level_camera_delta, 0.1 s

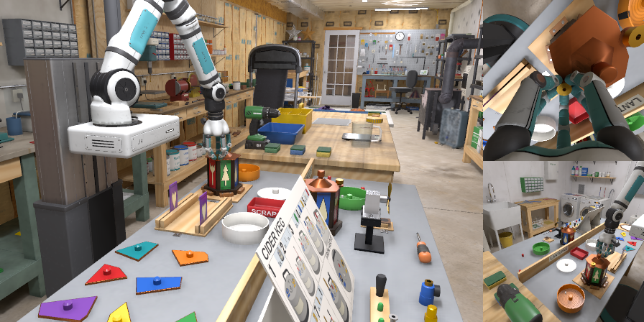R -93 380 1513, 3 99 11, 94 1 -34, 20, tips 0 -17 147, 17 -6 147, 12 15 148, -9 15 147, -15 -5 146. Base. Camera 554, 0 26 97, 100 -1 0

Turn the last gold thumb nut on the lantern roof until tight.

R501501500503552505485t500513493i482506489m485484488r508484490l514506492 B500500500
